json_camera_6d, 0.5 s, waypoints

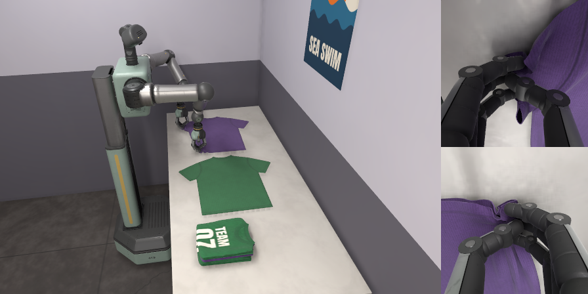R -138 12 2061, 1 84 54, -99 9 -12, 0, tips 0 2 137, 23 -2 140, 0 12 145, -23 0 142. L -275 -152 2319, 1 84 54, 99 -9 12, 0, tips 0 -3 137, 23 3 140, 0 -12 145, -23 1 141. Base. Camera 1939, -1 -84 -54
{"right": {"position": [-0.138, 0.012, 2.061], "rotation": [0.155, 0.536, -0.830, -0.988, 0.092, -0.125], "gripper": 0.000, "thumb": [0.000, 0.002, 0.137], "index": [0.023, -0.002, 0.140], "middle": [0.000, 0.012, 0.145], "ring": [-0.023, 0.000, 0.142]}, "left": {"position": [-0.275, -0.152, 2.319], "rotation": [-0.150, -0.533, 0.833, 0.989, -0.092, 0.119], "gripper": 0.000, "thumb": [0.000, -0.003, 0.137], "index": [0.023, 0.003, 0.140], "middle": [0.000, -0.012, 0.145], "ring": [-0.023, 0.001, 0.141]}, "base": [0.000, 0.000, 0.000]}

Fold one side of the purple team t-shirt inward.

{"right": {"position": [-0.136, 0.014, 2.062], "rotation": [0.154, 0.535, -0.831, -0.988, 0.095, -0.122], "gripper": 0.000, "thumb": [0.000, 0.017, 0.128], "index": [0.023, -0.008, 0.139], "middle": [0.000, -0.008, 0.138], "ring": [-0.023, -0.008, 0.140]}, "left": {"position": [-0.273, -0.151, 2.321], "rotation": [-0.151, -0.534, 0.832, 0.988, -0.096, 0.118], "gripper": 0.000, "thumb": [0.000, -0.016, 0.129], "index": [0.023, 0.007, 0.140], "middle": [0.000, 0.008, 0.138], "ring": [-0.023, 0.006, 0.140]}, "base": [0.000, 0.000, 0.000]}
